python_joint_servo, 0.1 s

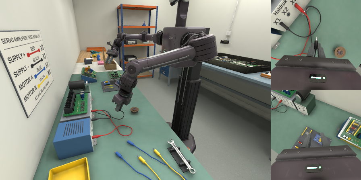R joints 86 84 -84 108 -50 7 82, 554 -323 225, 55 39 -74, 58 -82 0, 32. L joints 95 56 -113 91 -49 9 74, 566 251 82, 24 -31 -92, -80 -60 0, 12. Torso joints 729. Base. Camera 662 891 505, -27 -87 -43, -96 29 0
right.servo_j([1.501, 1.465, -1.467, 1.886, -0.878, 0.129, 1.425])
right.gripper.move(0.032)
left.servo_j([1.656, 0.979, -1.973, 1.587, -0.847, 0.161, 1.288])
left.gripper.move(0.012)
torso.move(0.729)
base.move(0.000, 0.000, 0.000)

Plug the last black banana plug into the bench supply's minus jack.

left.servo_j([1.628, 0.983, -1.930, 1.535, -0.860, 0.070, 1.488])
left.gripper.move(0.000)
